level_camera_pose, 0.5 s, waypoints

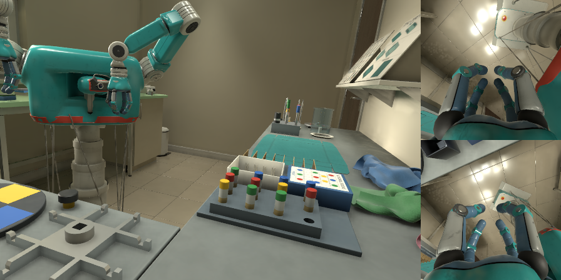R -552 63 697, 0 100 0, -12 0 99, 31, tips 0 -22 123, 22 0 123, 0 22 123, -22 0 123. L -334 136 986, 2 100 0, -99 2 14, 21, tips 0 17 123, 17 0 123, 0 -17 123, -17 0 123. Base. Camera 250, 2 22 98, 100 -8 0
R362516424500600500488500599031t500500500i500500500m500500500r500500500 L417534497502600500401502514021t500500500i500500500m500500500r500500500 B500500500

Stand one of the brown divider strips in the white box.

R362516424500600500489500599031i499500499m500500499r501500499 L417534496502600500401502513021 B573500555
